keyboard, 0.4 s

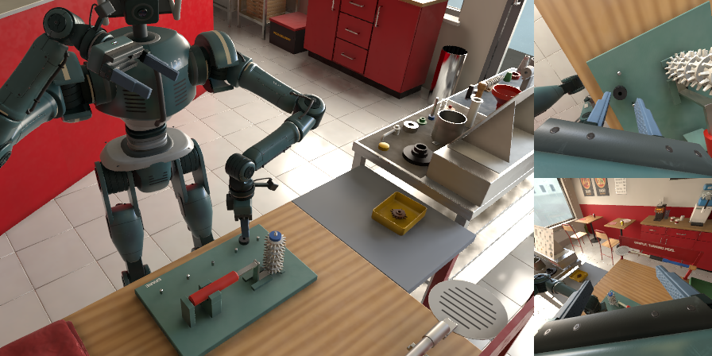R -189 389 803, 88 37 -29, -25 -14 -96, 110. L -15 888 932, 9 100 0, 4 -1 -100, 42. Base. Camera 977, 3 61 80, 100 -5 0

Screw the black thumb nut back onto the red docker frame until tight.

L> a4 f21 w3 k1 q18 j5
